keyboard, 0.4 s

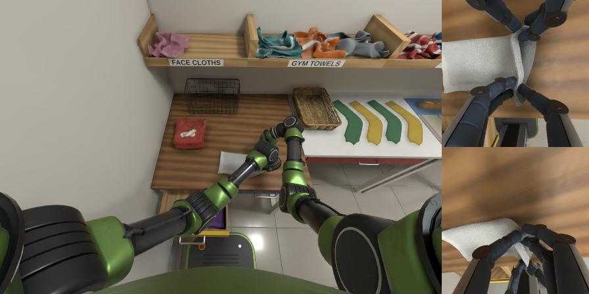R 225 804 480, -17 97 -15, 95 12 -30, 0, tips 0 0 144, 12 19 144, -12 12 149. L 211 804 385, -16 96 24, 95 22 -24, 1, tips 0 11 145, 12 -6 147, -12 -8 147. Base. Head 0 57. Camera 1639, 0 84 54, 100 0 0

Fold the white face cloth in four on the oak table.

R> a23 r20 w1 i1 q1 l4 thumb 0 1 -1 L> a23 r21 w2 i1 e2 l5 x1
